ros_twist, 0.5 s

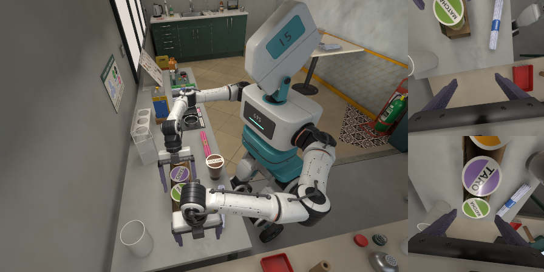R 560 42 167, 14 45 -88, -95 30 0, 114. L 581 271 188, 1 0 -100, -95 31 -1, 114. Base. Camera 644 498 862, -31 -67 -68, -89 46 -5

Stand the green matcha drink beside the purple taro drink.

right_twist: {linear: {x: -0.064, y: -0.088, z: 0.127}, angular: {x: 0.00, y: 0.00, z: 0.00}}
right_gripper: {position: 0.114}
left_twist: {linear: {x: 0.000, y: 0.000, z: 0.000}, angular: {x: 0.00, y: 0.00, z: 0.00}}
left_gripper: {position: 0.114}
cmd_vel: {linear: {x: 0.000, y: 0.000}, angular: {z: 0.000}}
